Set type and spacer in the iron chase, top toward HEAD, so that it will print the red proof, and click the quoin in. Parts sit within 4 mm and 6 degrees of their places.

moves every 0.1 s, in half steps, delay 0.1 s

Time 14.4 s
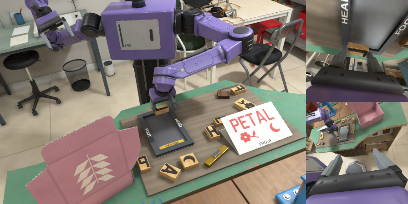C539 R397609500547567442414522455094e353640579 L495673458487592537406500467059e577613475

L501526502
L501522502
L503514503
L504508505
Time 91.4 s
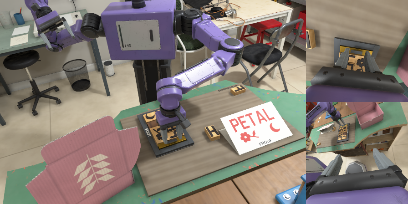C539 R397609500547567442414522455094e353640578 L504673412499600498406499467047e566621470

L501396504465500511500e549470522
L503384513460500512500e558470530
L509386526462500510500e559472534
L514404548466500509500e561472540
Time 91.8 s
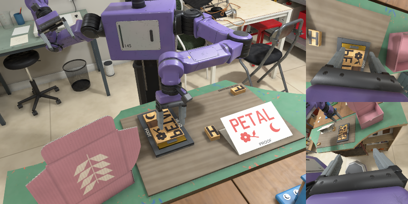C539 R397609500547567442414522455094e353640578 L505655414493597477406486468070e574616474

L518430563472500507500e563480546
L517468566481500505500e557492544
L516498554488500502500e541502534
L508512532496500501500
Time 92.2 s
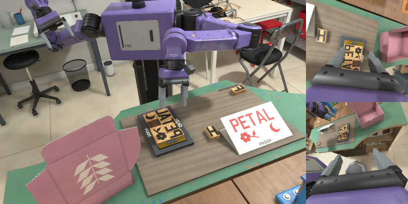C539 R397609501547566442414522455094e353640578 L507643424489591461407477471070e585612481

hold
hold
hold
hold
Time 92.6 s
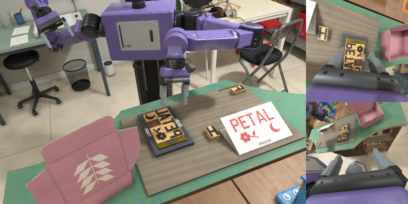C539 R397609500547567442414522455094e352640578 L508645426489591460407476472070e588613484

L501500502
hold
hold
hold
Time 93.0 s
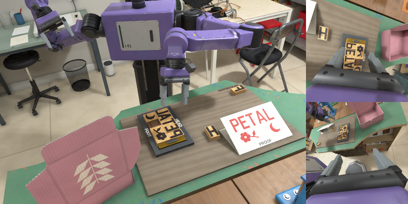C539 R397609500547567442414522455094e352640578 L508645426489591460407477472070e588612484

hold
hold
hold
hold
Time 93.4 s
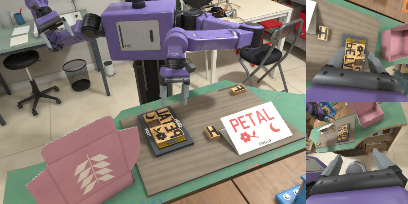C539 R397609500547567442414522455094e352640578 L508645426489591460407477472070e588612484

done
